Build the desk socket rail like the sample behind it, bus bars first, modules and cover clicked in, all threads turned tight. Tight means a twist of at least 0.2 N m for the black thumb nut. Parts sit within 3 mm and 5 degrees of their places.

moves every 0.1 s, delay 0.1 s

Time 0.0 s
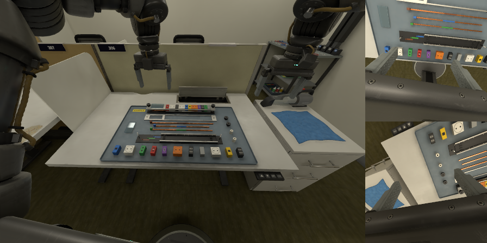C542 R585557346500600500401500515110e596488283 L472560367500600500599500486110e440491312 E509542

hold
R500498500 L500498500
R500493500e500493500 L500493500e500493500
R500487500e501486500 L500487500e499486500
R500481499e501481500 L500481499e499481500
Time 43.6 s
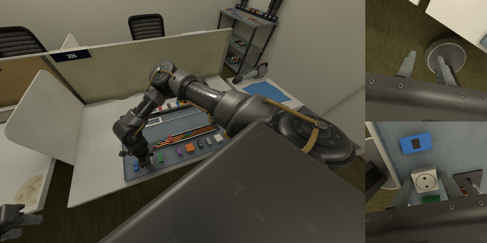C553 R454665303500600500464500593060e488561340 L385621239500600500580500559042e354524194 E464553

hold
R500500500500501500460
R500500500500501500460
R500499500500500500460
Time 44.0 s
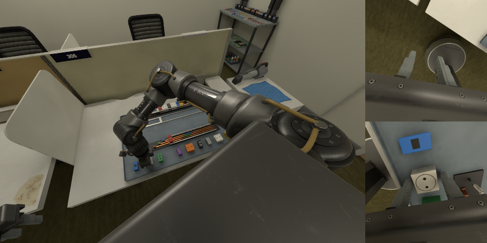C553 R454666303500600500465500593051e488562340 L385620239500600500580500559042e354524194 E464553

R500499500500500500460
R500498500500500500490
R500489500500500500490
R501477501500500500490
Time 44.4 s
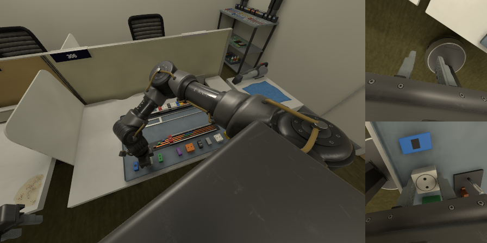C553 R454665303500600500464500593044e488562341 L385621239500600500580500559042e354524194 E464553

R507469507
R516469515e515471515
R524478523
R531490530
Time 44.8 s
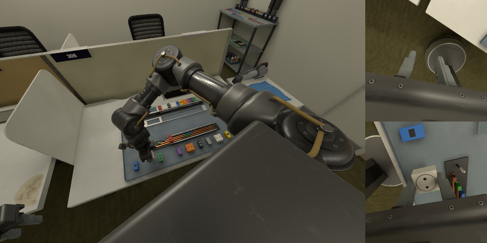C553 R457653306500600500464500593044e492552345 L385620239500600500580500559042e354524194 E464553

R534497533
R535500534
R535500534500501500500
R534500533
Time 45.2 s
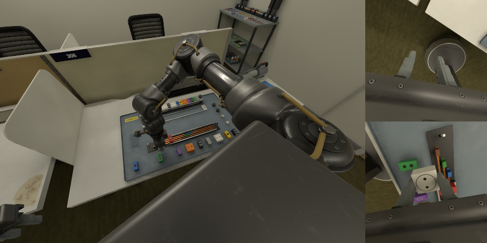C553 R473650322500600500465500594044e508548355 L385620239500600500580500559042e354524193 E464553

R534500533e542495515
R533501532e541494512
R526505527
R519509518
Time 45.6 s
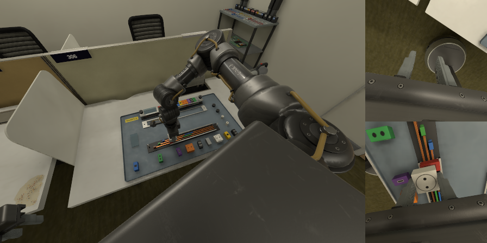C553 R487652336500600500465500594044e527546362 L385621239500600500580500559042e354524194 E464553

R510506510
hold
hold
hold
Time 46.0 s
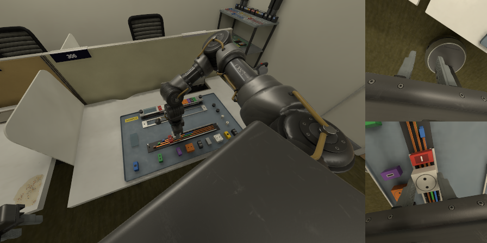C553 R491654340500600500465500594044e534548364 L385621239500600500580500559042e354524194 E464553

hold
hold
R499508500
R499516500
R498517499
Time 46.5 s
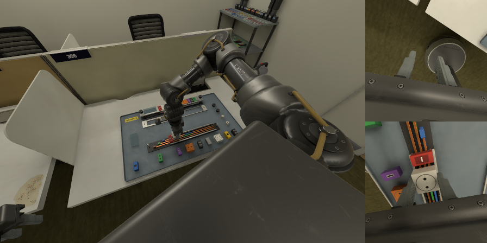C553 R491655340500600500465500594044e534549364 L385621239500600500580500559042e354524194 E464553

R498513499500500501500
R499509500
R500506500
R500507500
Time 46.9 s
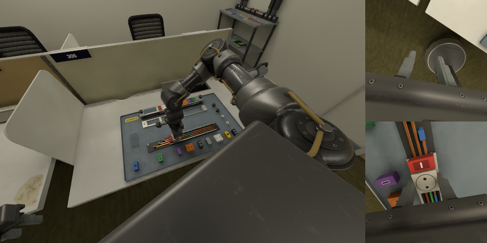C553 R490661339499600500465500594044e533554363 L385621239500600500580500559042e354524194 E464553

R500509500
R500512500
R500515500
R500515500
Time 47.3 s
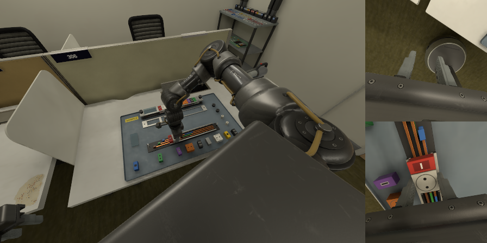C553 R490662340500600500465500594044e532555364 L385621239500600500580500559042e354525195 E464553

R500514500e502514499
R500509500e506513500
R500503500e505508500
R500500500
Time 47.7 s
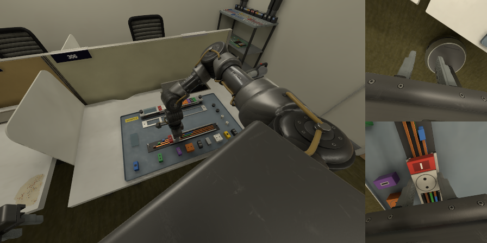C553 R490662340500600500465500594044e533556364 L385621239500600500580500559042e354525195 E464553

R500498500
R500497500
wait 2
R500497500500500500512
hold
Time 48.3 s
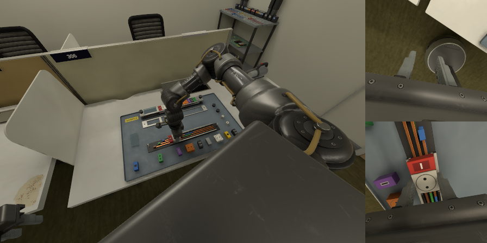C553 R491662339500600500465500594044e534557363 L385621239500600500580500559042e354524194 E464553

hold
hold
hold
R500501500
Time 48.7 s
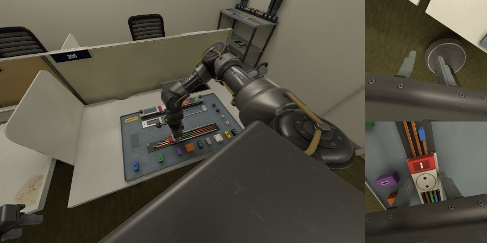C553 R490661339500600500465500594056e534556364 L385621239500600500580500559042e354524194 E464553

R500495500
R500483500
R505478498500500500504
R513484495500501500500
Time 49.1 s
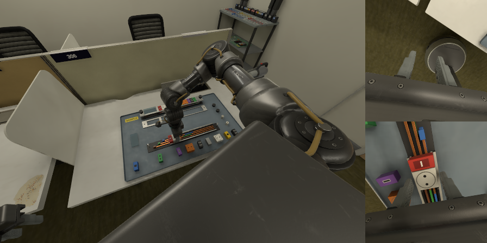C553 R490659339500600500465500594056e535554364 L385621238500600500580500559042e354524194 E464553

R524491493
R535497491500502500500
R541500490
R543500489500502500500
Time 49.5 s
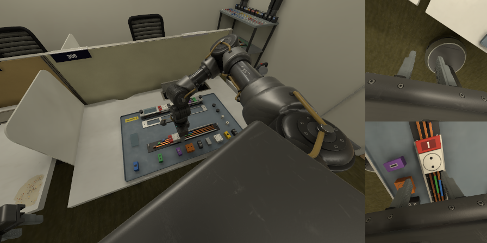C553 R500653337499600500467500594060e544551365 L385621239500600500580500559042e354524194 E464553

R543500489
R542501488500501499500e541510498
R537506490500502499500
R529512493
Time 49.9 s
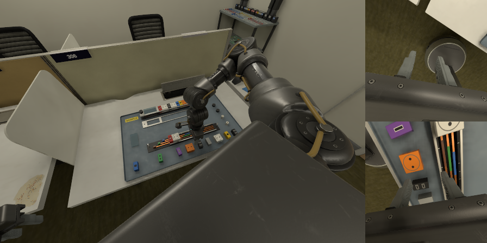C553 R519653332500600500469500595060e561554365 L385621239500600500580500559042e354524194 E464553

R518513495
R508507498
hold
hold
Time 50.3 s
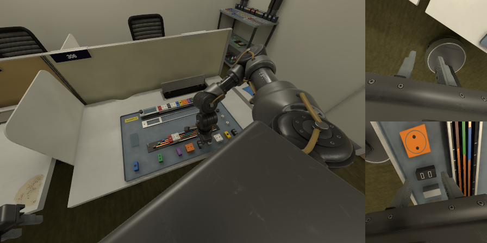C553 R527657330500600500470500595060e569558363 L385621239500600500580500559042e354524194 E464553

hold
R500511500
R499520500
R500520499
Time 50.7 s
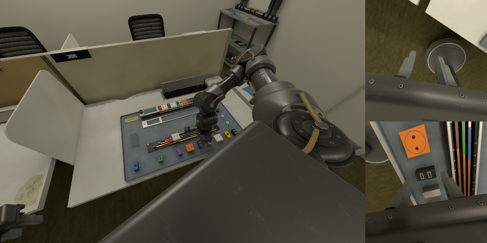C553 R527659330500600500470500596060e569559363 L385621239500600500580500559042e354524194 E464553

R500514499
R500507500
hold
hold
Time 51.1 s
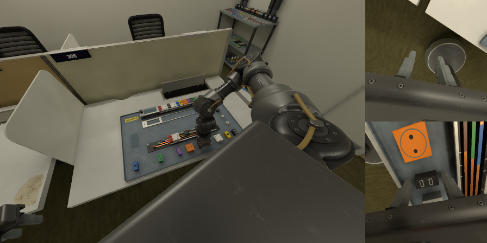C553 R527666330500600500470500595060e569564362 L385621239500600500580500559042e354524194 E464553

R500500500500500500460
R500500500499500500460
R500500500499500500460
R500500500500500500460
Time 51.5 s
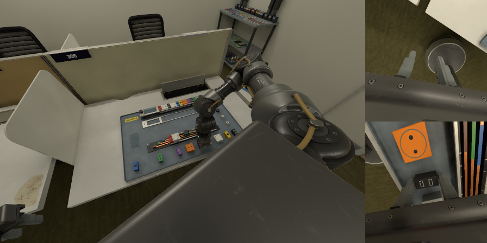C553 R527666330500600499470501595045e569564362 L385621239500600500580500559042e354524194 E464553

R500500500501500500490
R500500500500500500490
R500498500500500500490
R500488500
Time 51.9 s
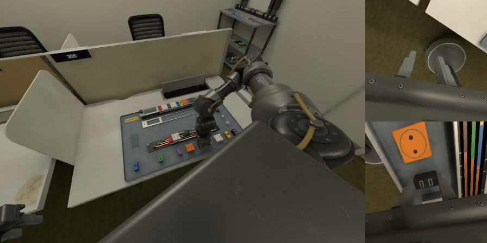C553 R527666330500600500470500595044e569564362 L385621239500600500580500559042e354524194 E464553

R498477500
R491470504
R482469508500499500500
R470479513e474479506
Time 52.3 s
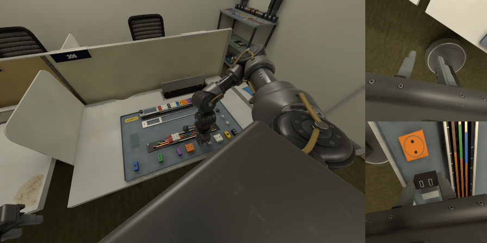C553 R524655331500600500470500595044e568558363 L385621239500600500580500559042e354524194 E464553

R461490518500498500500e465486504
R457497520500497500500
R458500519
R467505515500499500500
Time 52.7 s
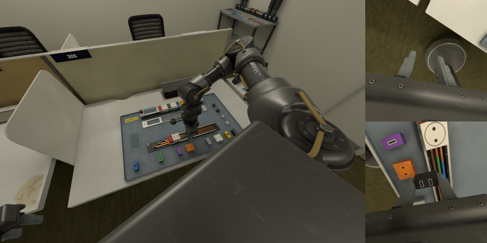C553 R510651337500600500467500595044e555552365 L385621239500600500580500559042e354524194 E464553

R477508511500498500500
R487507506
hold
hold
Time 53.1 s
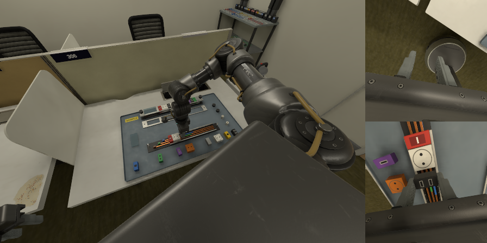C553 R499654342500600500465500594044e546553365 L385621239500600500580500559042e354524194 E464553

hold
hold
R500508500
R499516501
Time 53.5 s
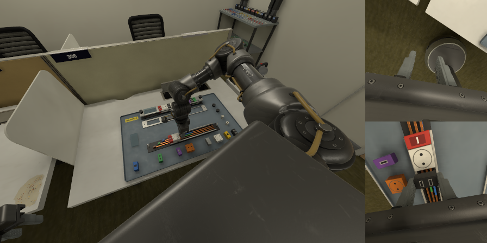C553 R499654342500600500465500594044e546553365 L385621239500600500580500559042e354524194 E464553

R499517500
R499512500
R499509499
R500506500
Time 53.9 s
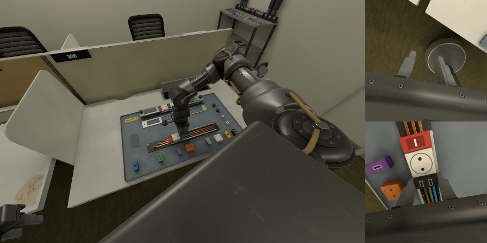C553 R498660342500600500465500594044e545558365 L385621239500600500580500559042e354524194 E464553

R500507500
R500509500
R500512500
R500515500
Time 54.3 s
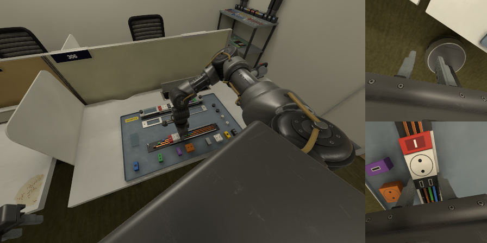C553 R498662343500600500465500594044e544560365 L385621239500600500580500559042e354525195 E464553

hold
hold
R501509500
R501503500
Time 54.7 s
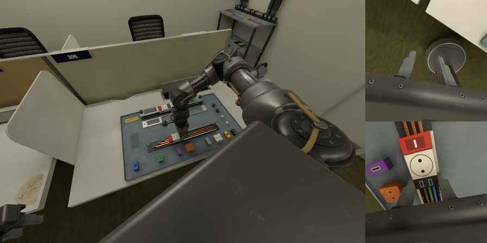C553 R498662343500600500465500594044e544560365 L385621239500600500580500559042e354525195 E464553

R501500500e498497500
R500498500
hold
hold
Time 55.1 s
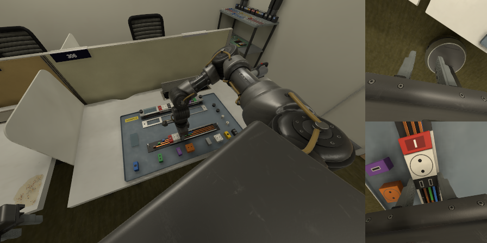C553 R498662342500600500465500594044e544559364 L385620239500600500580500559042e354524194 E464553

hold
hold
R500498500500501500512
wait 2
R501498500500500500500
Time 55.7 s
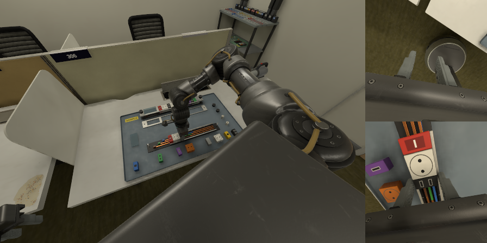C553 R498662342500600500466500594050e544559364 L385621239500600500580500559042e354524194 E464553

hold
hold
R500494500
R500483500
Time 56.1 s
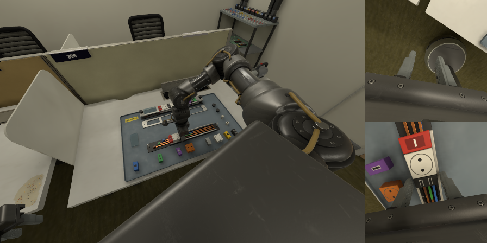C553 R498661342500600500466500594056e545558365 L385621239500600500580500559042e354524194 E464553

R506479499500500500504
R517484498
R530491498
R544497499500499500500
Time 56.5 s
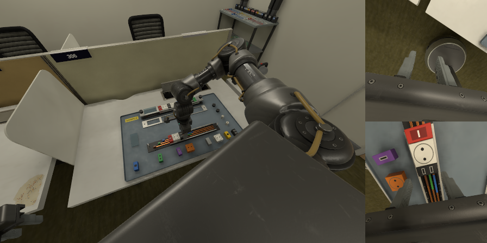C553 R503653342500600500466500594060e549553365 L385621239500600500580500559042e354524194 E464553

R552500499
R553500498500499500500
R552500497e554497488
R552500497500499500500
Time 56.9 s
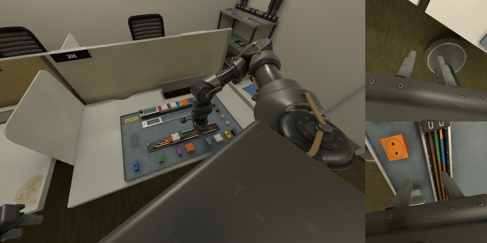C553 R525653341500600500464500593060e570553363 L385621239500600500580500559042e354524194 E464553

R552500498500499500500
R552501498e562506470
R547506498500499499500
R537512498
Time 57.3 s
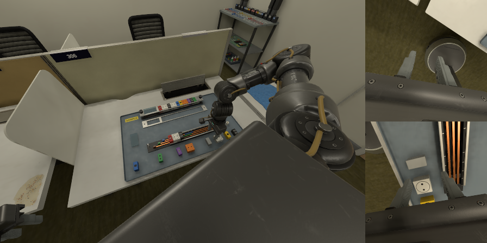C553 R548653341500600500463500593060e597553353 L385621239500600500580500559042e354524194 E464553

R522512499
R509507500
hold
R500500500
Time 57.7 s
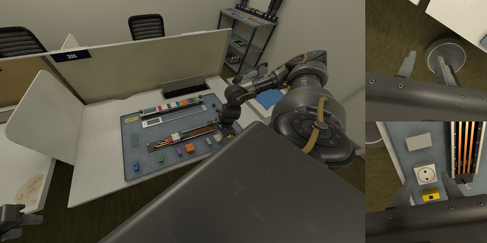C553 R556657340500600500463500593060e607555346 L385621239500600500580500559042e354524194 E464553

hold
R500505500
R500516500
R500520500
R500517500
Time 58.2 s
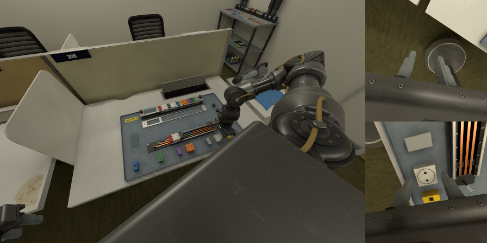C553 R556661340500600500463500593060e606556347 L385621239500600500580500559042e354524194 E464553

R500510500
R501504500
hold
hold
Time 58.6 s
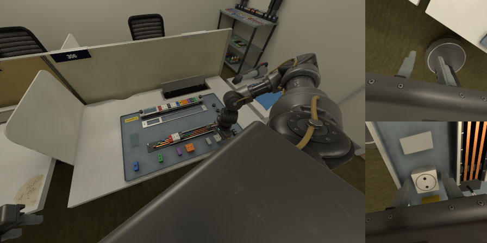C553 R556666340500600500463500593060e604559348 L385621239500600500580500559042e354524194 E464553

R499500500500500501460
R499500500500500501460
R500500500500500500460
R501500500500500500460
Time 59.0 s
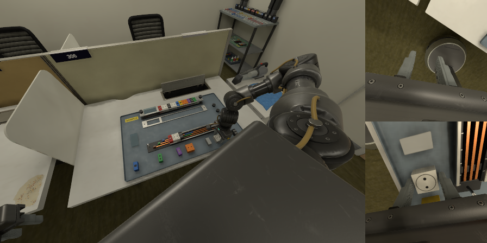C553 R556666340499600500463500593045e605559347 L385621239500600500580500559042e354524194 E464553

R500500500500500500490
R500500500500500500490
R500493500500500500490
R500482500
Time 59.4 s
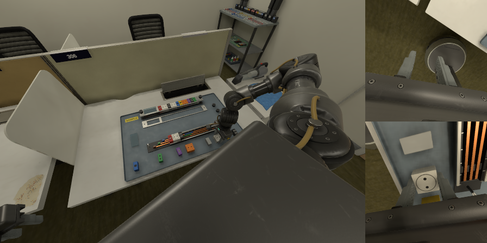C553 R556666340500600500463500593044e605559347 L385621239500600500580500559042e354524194 E464553

R495473500
R485468501
R474473503
R463485504e459492525
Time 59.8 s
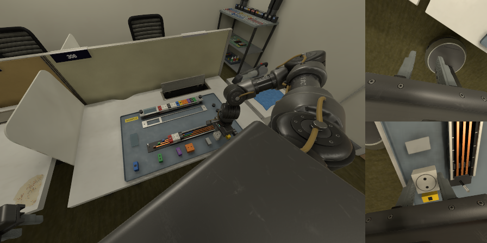C553 R554657340499600500463499593044e606555347 L385621239500600500580500559042e354524194 E464553

R457495505499501499500e450496528
R454498506e450500525
R454499504500501500500e450500521
R455500504
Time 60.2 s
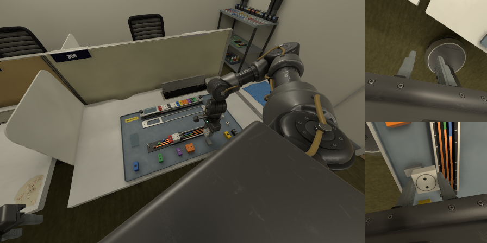C553 R536651342500600499464501593044e587553358 L385621238500600500580500559042e354524194 E464553

R456500505500501501500
R455500505500501501500
R461502504500501500500
R470507503
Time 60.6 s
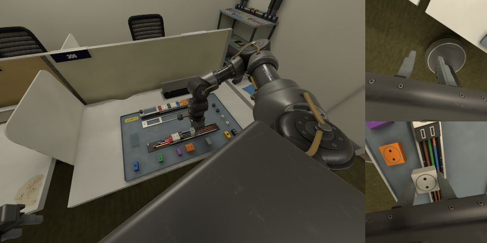C553 R516651345500600499465500594044e566553364 L385621239500600500580500559042e354524194 E464553

R481508502
R492504501
hold
hold
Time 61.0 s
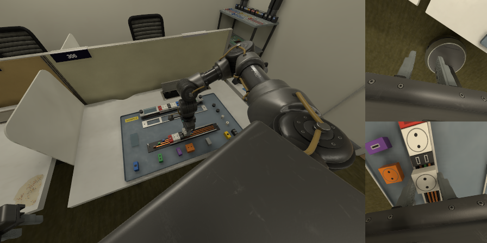C553 R507654345500600499465501594044e557555365 L385621239500600500580500559042e354524194 E464553

hold
R500509500
R500517500501501500500
R500517499
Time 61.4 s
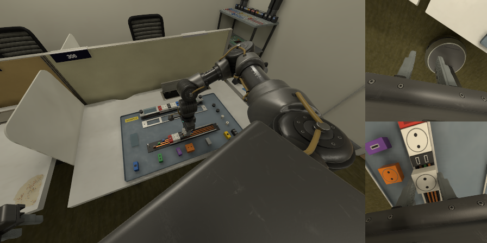C553 R507654346500600500465500594044e556556365 L385621239500600500580500559042e354524194 E464553

R499513500
R499509499
R500506499
R500507500
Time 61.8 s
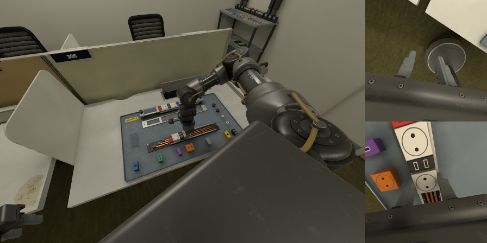C553 R506661345500600500466500594044e555561364 L385621239500600500580500559042e354524194 E464553

R501509500e497502500
R501513500e497504500
R501516501e497508499
Re499509499
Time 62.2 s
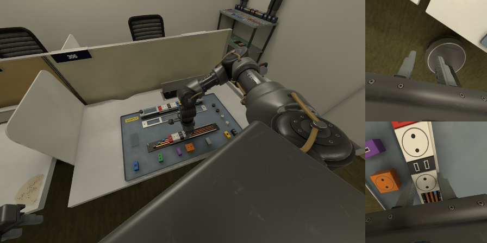C553 R506662346500600501466499594044e554561366 L385621239500600500580500559042e354525195 E464553

R501514500
R501509500
R501503500
R501500500
